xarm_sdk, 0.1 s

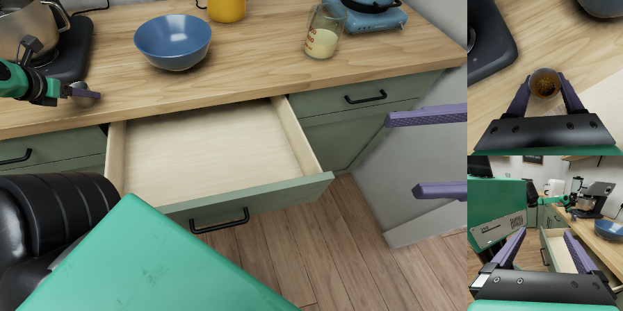R 329 -51 1158, -49 85 -18, 86 50 0, 80. L 296 630 933, 62 23 -75, 35 -94 0, 50. Camera 111 39 1363, 45 29 -84, 54 -84 0
right.set_servo_cartesian([329.0, -51.4, 1157.7, -180.0, -79.7, 120.1])
right.set_gripper_position(850)
left.set_servo_cartesian([296.1, 629.7, 933.1, 180.0, -41.2, 20.6])
left.set_gripper_position(533)

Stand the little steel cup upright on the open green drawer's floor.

right.set_servo_cartesian([329.2, -51.4, 1157.6, -180.4, -79.7, 120.6])
left.set_servo_cartesian([295.6, 629.1, 932.8, 180.0, -41.1, 20.6])
left.set_gripper_position(427)
